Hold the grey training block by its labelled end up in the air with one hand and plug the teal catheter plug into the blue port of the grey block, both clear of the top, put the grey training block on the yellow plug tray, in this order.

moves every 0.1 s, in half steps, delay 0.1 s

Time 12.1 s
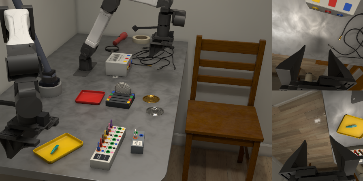C526 R426638439500600499518501598075 L521638635499600499518501598075

hold
R502500507500506500500
R505500516501514498500
R508500529501526498500
R511500539501536498500
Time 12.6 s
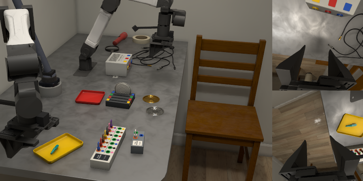C526 R426638440500600499523501597075 L521638635499600499518501598075

R514500544501542498500
R516500542501546498500
R517500541501546498500
R518502539500548497493
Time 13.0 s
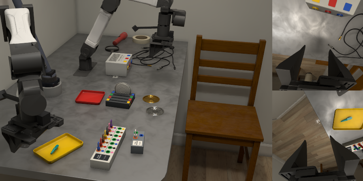C526 R428638446500600500542500591075 L521638635499600499518501598075

R518504539500548497500
R518504539501548498495
R518504536501546498500
R518506539501546498496
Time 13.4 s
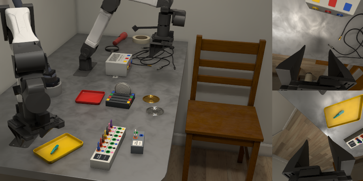C526 R431639452500600500568500573063 L521638635499600499518501598075

R517508541501548498500
R517510541501548498496
R516512538500546497500
R516514535500544497495
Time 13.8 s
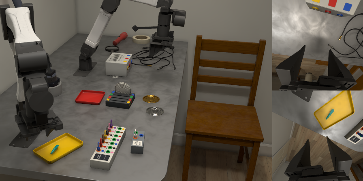C526 R433640458500600501584499554055 L521638635499600499518501598075

R517514533501544498500
R519516535501546498496
R518520536501546498500
R516524535501548498496
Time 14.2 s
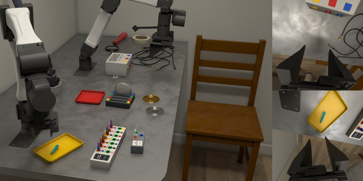C526 R436642464501600501596499527046 L521638635499600499518501598075

R514526531501548498500
R515528527501548498500
R511530521501548498500
R508532519501548498500
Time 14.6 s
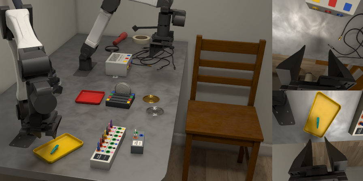C526 R438647469501600502600499499042 L521638635499600499518501598075

R506532515501546498500
R507532510501542498500
R504526505501532498500
R503516502
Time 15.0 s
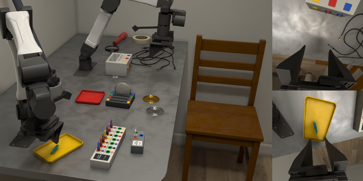C526 R439652471501600502597499474042 L521638635499600499518501598075

hold
hold
hold
R500508507501498498500
R500516513501494498490
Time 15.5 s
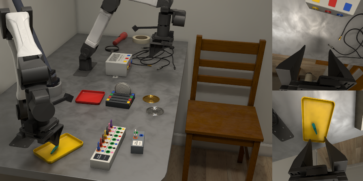C526 R439653471501600502595499470042 L521638635499600499518501598075

R500528520504490498500
R501536526506490499491
R501544526507488498500
R500546523507488498500
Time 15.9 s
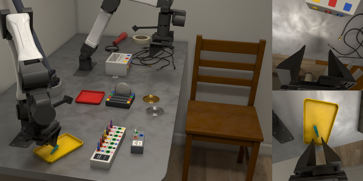C526 R439657473501600504596500473023 L521638635499600499518501598075

R501538516
R501526511503494500500
hold
hold
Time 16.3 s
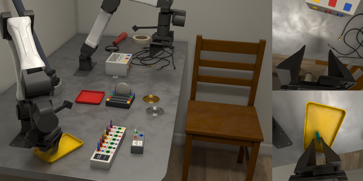C526 R439663476502600506597500478023 L521638635499600499518501598075

hold
R499506504503498500477
hold
hold
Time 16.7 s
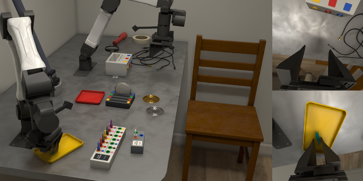C526 R439663476502600506598499478011 L521638635499600499518501598075

hold
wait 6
R507480510501498498500 L495496496499502502500
R513456515498498496500 L490494493497504500500
R517442523496488495500 L490492490496504502500
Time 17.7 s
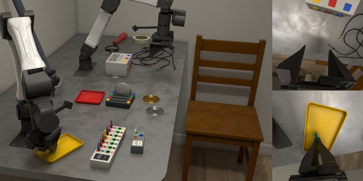C526 R439662477501600507598500479008 L521638634499600499518501598075

R521440526493476492500 L488492486494504501500
R519454527493464492500 L486490482493506502500
R518464529493456492500 L486490479492506501500
R517472528493454492500 L484490475492508501500
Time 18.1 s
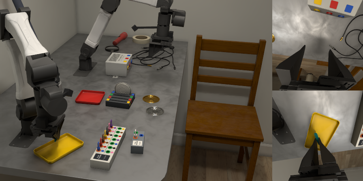C526 R441654481503600504600497493008 L520638632498600497520504598075

R517474528493452492500 L482488471490508503500
R515478527494452491500 L483486467488510503500
R517480528496452492500 L484484465486510502496
R517482528496452492500 L488480463487510500500
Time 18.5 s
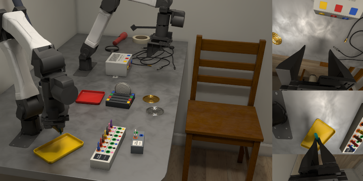C526 R443651486506600502598494520008 L518637628495600491523509597075

R518482529493452492500 L489480461487510500496
R515484527493452492500 L490482460487510500500
R512484527492452494500 L488490460488510503500
R512484524492452494500 L488496463489510504500
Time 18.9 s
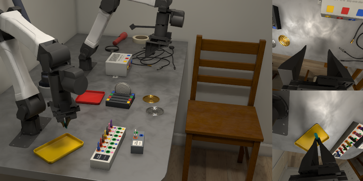C526 R446649490508600501588492546008 L516635622493599485527516595069

R513484525490452493500 L490500467491508506496
R513484525492454491500 L488500466491508506500
R513484525493456492500 L487500465490510507500
R515486524492456494500 L485498461488510509500
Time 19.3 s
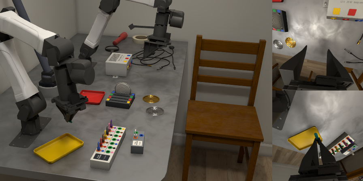C526 R448647495512599500572491569008 L514635617490598481530521593065

R516486525492454494500 L485496461488510509496
R515486527492454491500 L486496462488510506500
R515488527492454491500 L487494465488510506500
R518490526493454492500 L488496466488508506500
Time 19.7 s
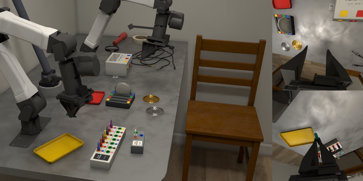C526 R449646500514599501552492585008 L511634612486596475534528590061

R521494526492452494500 L487498467491508506497
R522494527492452494500 L486498466491508506500
R522494527492452494500 L484496465490510507500
R522492527493454492500 L484496465488510506500
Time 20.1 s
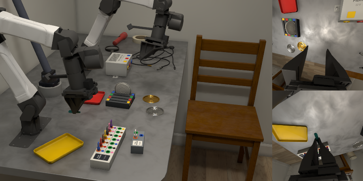C526 R451646504516599502530494595008 L509633607483594471536533587058

R522490527492454491500 L485496463490508507496
R522490527492454491500 L485498463488508509500
R521492529493452490500 L484498462488510509500
R521492529493452490500 L484498462488510509500
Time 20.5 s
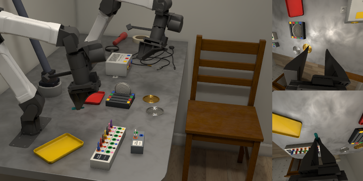C526 R454645509519598503500497600008 L506632601478591466538540583054

R521490529493452490500 L484496462490510507497
R522488530493454490500 L484496465490508507500
R521490531493454490500 L486496469490508507500
R520492533493454490500 L486496469490508507500
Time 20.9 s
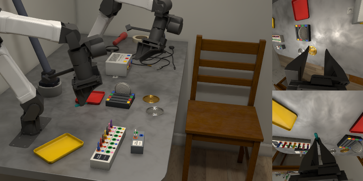C526 R456644514522597506472501596008 L504632596473588462540546579051

R520492533493454490500 L485496463488508506496
R522490534493452490500 L484496462488508506500
R524490534493452490500 L485496461488508506500
R524490534494452488500 L489498459488508506500
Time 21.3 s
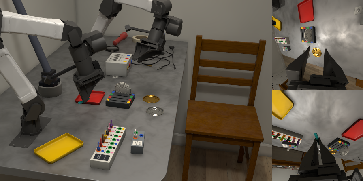C526 R458643520525597508448506585008 L501631591469585458542552575047

R524490531494454488500 L490500457488510506497
R522490530493454487500 L489498459488510506500
R521488531493454487500 L488498460487510507500
R520488533494454488500 L485496463490508507500
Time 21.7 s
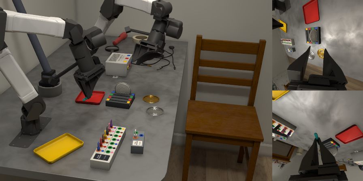C526 R460642525527596512427512568008 L500630585465582454543558569044

R519488535494454488500 L486498466490508507496
R519490535496452489500 L486498466491508508500
R519490537497452488500 L485498463490508507500
R519490537497452488500 L480496460490508510500
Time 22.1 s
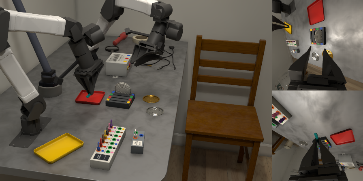C526 R462641530528595517413518545008 L499630579462578450545563564040

R518490539497454488500 L476496459490510510497
R519490537497454488500 L476496459490510510500
R519488537497456488500 L476498462490508510500
R518488536497456488500 L479498469491508511500
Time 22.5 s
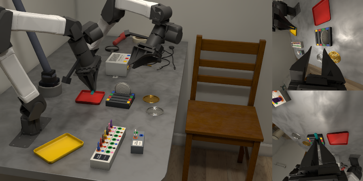C526 R465640535529593522405525521008 L496629573457573447545568558037

R516488538498454486500 L483498472491508508496
R516490538497454485500 L483500472491508508500
R518490539497454485500 L478500470491508511500
R516492538498452486500 L476500466492508514500
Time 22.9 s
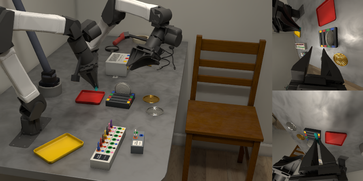C526 R467639540530592526405532495008 L494629568453569445545572552033

R515494537497452488500 L475500463492508514497
R515494537497452488500 L471500465492510514500
R512496537495454486500 L469500468492510514500
R515494537497454485500 L465500470493510515500
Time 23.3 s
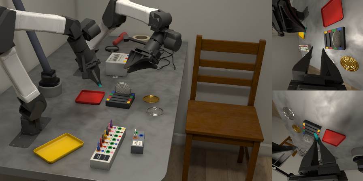C526 R469638545528590532413538470008 L491629562448564443544577546030

R515490537498454486500 L465500473497508518496
R515490537498454486500 L467502480498506516500
R516488538499452484500 L471502488499506514500
R519484537501454483500 L472506494503506515500
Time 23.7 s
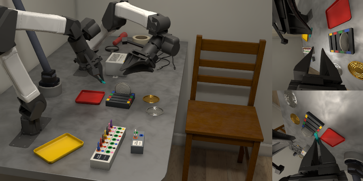C526 R471637550526589537427543448008 L487629557443558442542581540026

R519484537501456483500 L471514495505506516496
R516486532501462486500 L470512500507504518500
R515486527501468488500 L469502504507502518500
R514488518502480491500 L474502508
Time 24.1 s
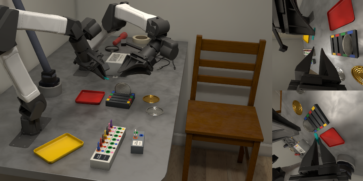C526 R473636555524588542445548431008 L485630555439555443540583539022

hold
R508492509
hold
L486492505
L484484501505502504500
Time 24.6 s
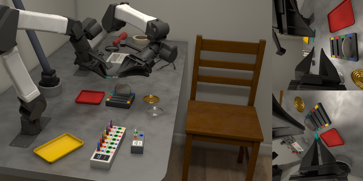C526 R473635556523587543450549428008 L483631556438555444537584540022

L481476498504502498500
L474472491505504494500
L469476484506504492500
L462482484507506490500
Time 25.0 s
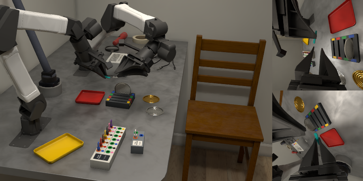C526 R473635556523587543450549428008 L481631555438556446539582541022

L459492484509506492500
L464508485510506493500
L468524486512504497500
L477522490
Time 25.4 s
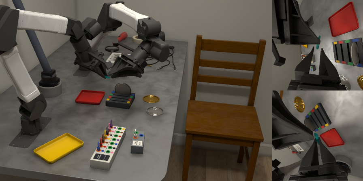C526 R473635556523587543450549428008 L476631552438561451543579544022

L485514493506502499500
L491508498
hold
hold
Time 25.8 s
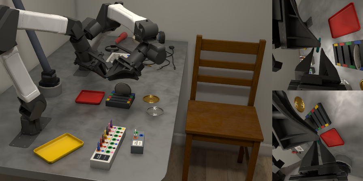C526 R473635556523587543450549428008 L473633550437562453543578545022

L497506500504500498478
hold
hold
L497506500503500500500
hold
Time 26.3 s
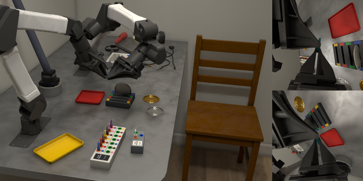C526 R473635556523587543450549428008 L473633550437562453543578546007

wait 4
R507492508504498498522
hold
hold
hold
